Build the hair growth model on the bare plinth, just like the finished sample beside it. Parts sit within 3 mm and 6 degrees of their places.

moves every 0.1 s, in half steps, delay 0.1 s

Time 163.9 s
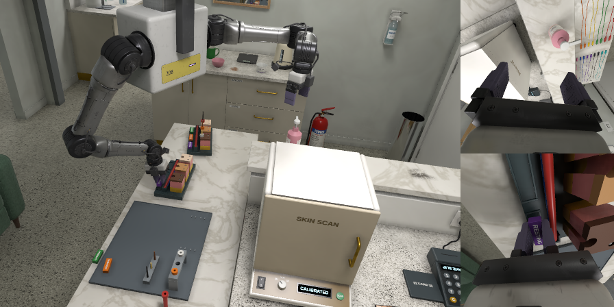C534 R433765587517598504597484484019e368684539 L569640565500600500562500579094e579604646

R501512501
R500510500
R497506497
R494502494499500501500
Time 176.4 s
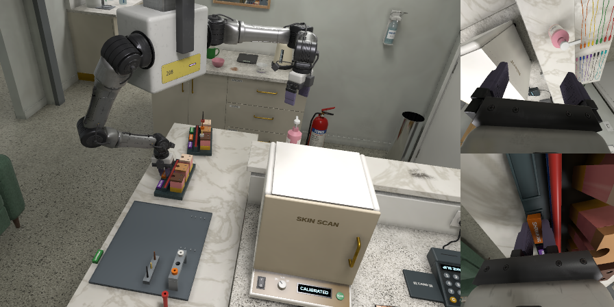C534 R436769605508600502599493485019e374686560 L569640565500600500562500579094e579604646

R501504501
R501502499500500503500
R500502500
hold
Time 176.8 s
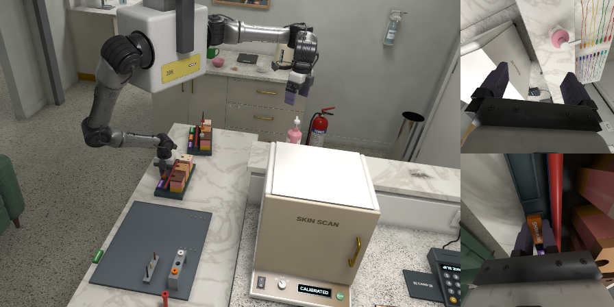C534 R436770605500600500599500485019e377687562 L569640565500600500562500579094e579604646

hold
hold
R500502500500500500510
R500502500500500500506
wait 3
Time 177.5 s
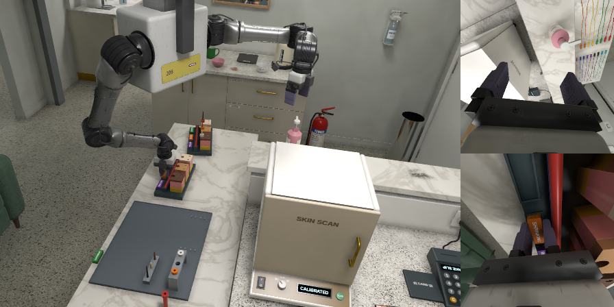C534 R436770605500600500599500485027e377687562 L569640565500600500562500579094e579604646

hold
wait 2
R500490500
R500478500e491500492
R500460500500494500500e486498486
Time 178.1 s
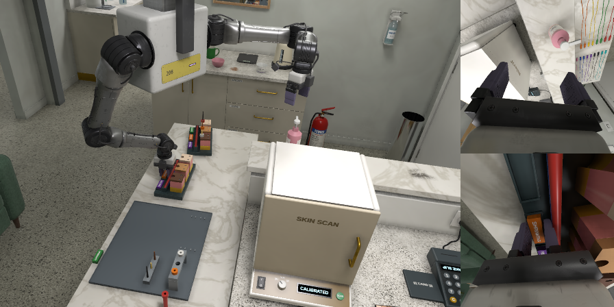C534 R436769605500600500599500485025e376687562 L569640565500600500562500579094e579604646

R499440496500486500500e480494483
R496420490500480500500e474490478
R493410482500474500500e471490469
R487410465500470500500e471490455
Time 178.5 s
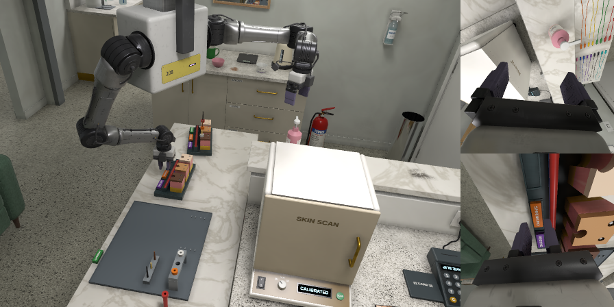C534 R436756604500600500600500495025e372685558 L569640565500600500562500579094e579604646

R480418446500470500540e470488440
R472442425500470500540e471484421
R468468413497468500540e472480406
R464492406497468500540e475476397
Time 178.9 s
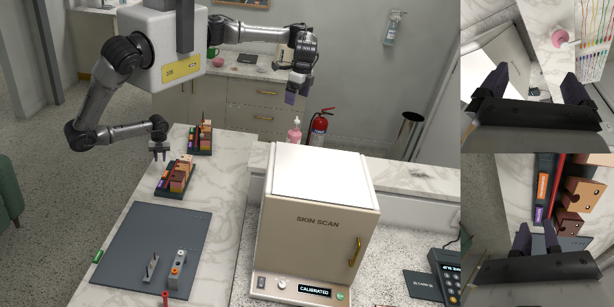C534 R431739593500600501599499517028e365683545 L569640565500600500562500579094e579604646

R464510403500470500535e479470396
R464518403500470500500e482462396
R464522403500470500500e486456400
R464524406500470500500e489452405
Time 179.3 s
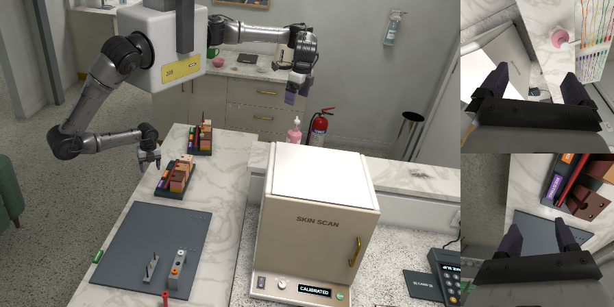C534 R423740572500600500592500540064e361676522 L569640565500600500562500579094e579604646

R464524406500470500500e493450412
R464522406500470500500e493446418
R464522406500470500500e495444425
R462522407500470500500e499442432
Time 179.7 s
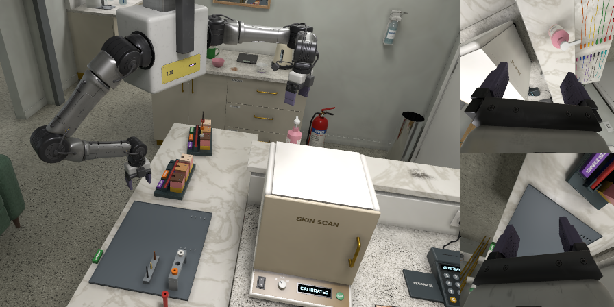C534 R415745551500600500580499560072e359665503 L569640565500600500562500579094e579604646

R462522404499470501500
R464522403499470501500
R464524406500470500500
R462524407500470500500
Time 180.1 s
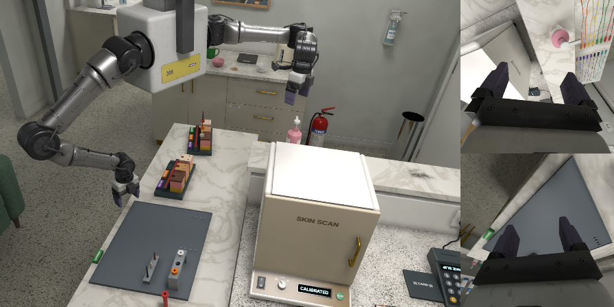C534 R407750530500600500564500577072e359652489 L569640565500600500562500579094e579604646

R464522406500470500500
R465522404500470500500
R464524406500470500500
R464526408500470500500
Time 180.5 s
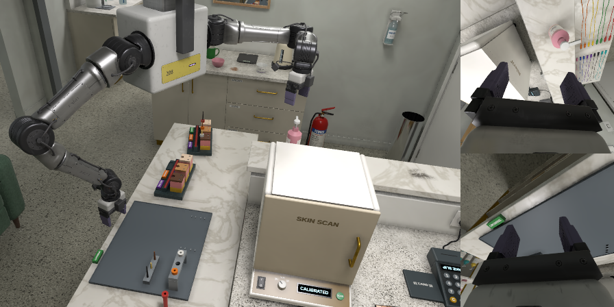C534 R399755509500600500545500589072e359643481 L569640565500600500562500579094e579604646

R466528411500470500500
R469530423500474500500
R474532435499478501500
R481532454499482501500
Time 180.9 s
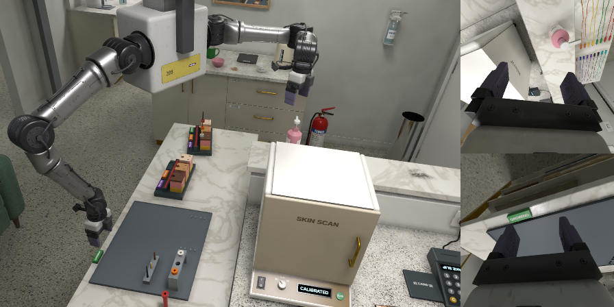C534 R391762488500600500522500597072e363640477 L569640565500600500562500579094e579604645

R490532468499486499500
R494526483500490500500
R496516493500494500500
R499508499
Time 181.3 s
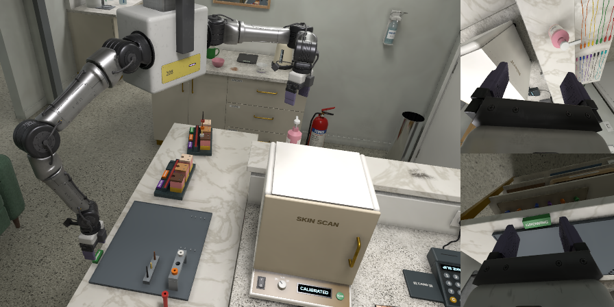C534 R389768482500600500513500599072e366643477 L569640565500600500562500579094e579604645

hold
hold
hold
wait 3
R500508500
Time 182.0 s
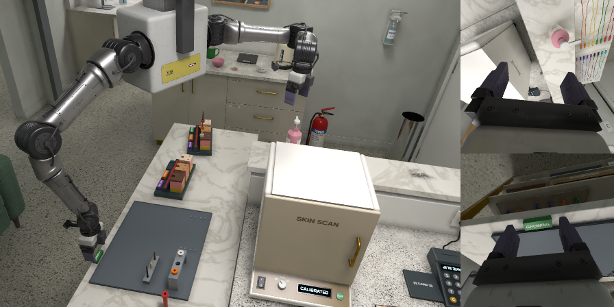C534 R389769481500600500512500599072e366644477 L569640565500600500562500579094e579604645

R497516500
R499526501
R499530501
R500524500
